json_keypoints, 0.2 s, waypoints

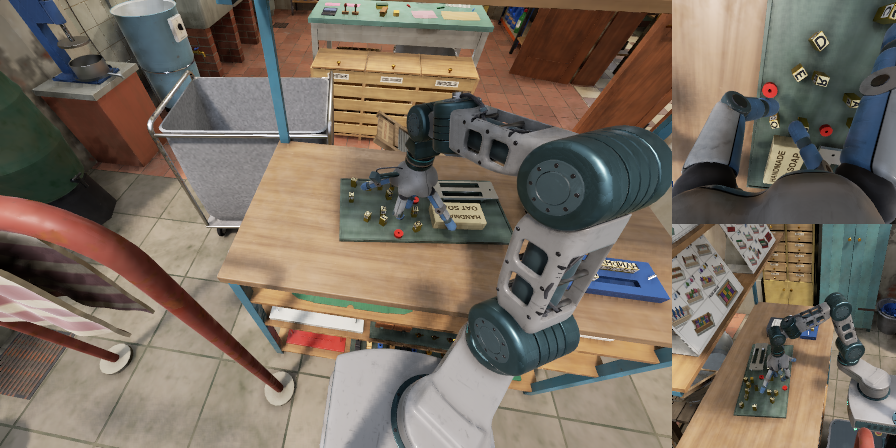R 517 65 94, 2 -1 -100, 90 -43 2, 24, tips 0 -22 158, 124 0 138, 0 22 158, -125 0 138. Base. Camera 14 175 651, 60 9 -79, 15 -99 0
{"arm": {"points": [515.3, 66.2, 213.6, 497.2, 74.9, 93.2, 537.4, 56.0, 94.0], "thumb": [0.0, -21.5, 157.7], "index": [124.5, 0.0, 137.7], "middle": [0.0, 21.8, 157.8], "ring": [-124.5, 0.0, 137.6]}, "base": [0.0, 0.0, 0.000]}

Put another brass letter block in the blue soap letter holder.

{"arm": {"points": [521.6, 122.9, 213.0, 504.3, 133.4, 92.7, 543.8, 113.0, 93.4], "thumb": [0.0, -21.0, 156.9], "index": [124.4, 0.0, 137.8], "middle": [0.0, 22.0, 157.5], "ring": [-124.1, 0.0, 138.4]}}
